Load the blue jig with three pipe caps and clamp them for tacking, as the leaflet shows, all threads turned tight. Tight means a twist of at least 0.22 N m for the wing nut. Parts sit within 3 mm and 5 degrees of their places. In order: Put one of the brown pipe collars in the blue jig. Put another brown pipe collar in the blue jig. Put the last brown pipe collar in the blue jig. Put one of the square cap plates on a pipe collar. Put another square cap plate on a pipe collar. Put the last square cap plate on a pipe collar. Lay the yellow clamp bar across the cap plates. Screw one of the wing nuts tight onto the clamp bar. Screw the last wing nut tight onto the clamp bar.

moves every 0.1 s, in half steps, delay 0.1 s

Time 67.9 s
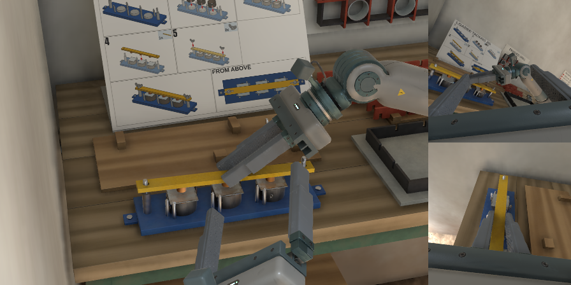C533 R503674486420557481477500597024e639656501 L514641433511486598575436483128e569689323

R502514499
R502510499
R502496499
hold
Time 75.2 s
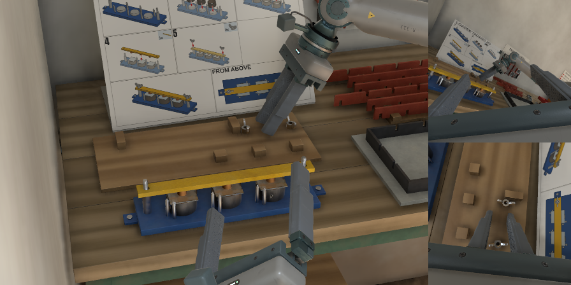C533 R523684541451587488477500597031e634631516 L514641433511486598575436483128e569688323

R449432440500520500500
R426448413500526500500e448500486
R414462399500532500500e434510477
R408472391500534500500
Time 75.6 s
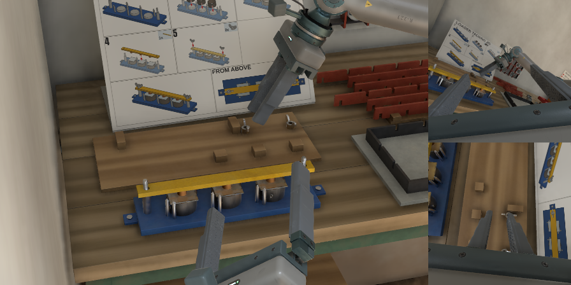C533 R517674534451587492485500599031e631628517 L514641433511486598575436483128e569688323

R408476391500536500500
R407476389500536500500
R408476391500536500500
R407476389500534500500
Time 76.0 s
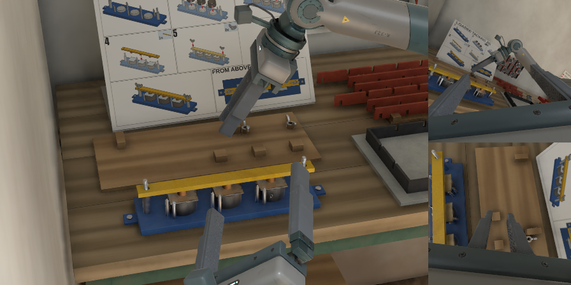C533 R503671518451587502504500600031e619630512 L514641433511486598575436483128e569689323

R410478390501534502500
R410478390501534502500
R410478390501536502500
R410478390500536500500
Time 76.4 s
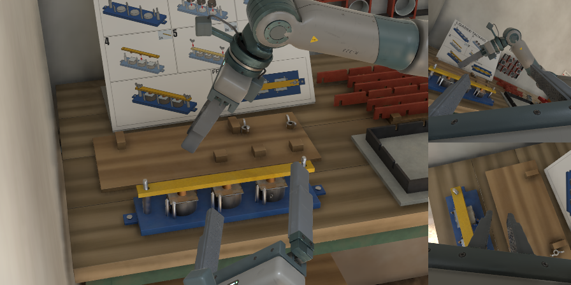C533 R488668501452587511522500598031e602630504 L514641433511486598575436483128e569689323

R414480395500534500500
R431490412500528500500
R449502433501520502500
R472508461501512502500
